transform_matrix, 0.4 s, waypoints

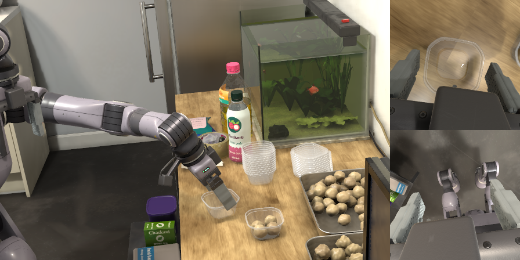R 400 51 285, 0 0 -100, 0 -100 0, 94. L 622 411 51, 19 39 -90, 90 -43 1, 94. Camera 1448 -483 748, -65 65 -40, 73 67 -9
right matrix: 1.000 0.001 0.000 0.400 0.001 -1.000 0.000 0.051 0.000 0.000 -1.000 0.285; gripper: 0.094
left matrix: 0.384 0.903 0.195 0.622 0.814 -0.430 0.390 0.411 0.436 0.009 -0.900 0.051; gripper: 0.094

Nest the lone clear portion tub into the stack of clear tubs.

left matrix: 0.384 0.902 0.194 0.622 0.814 -0.431 0.389 0.411 0.435 0.008 -0.900 0.051; gripper: 0.078
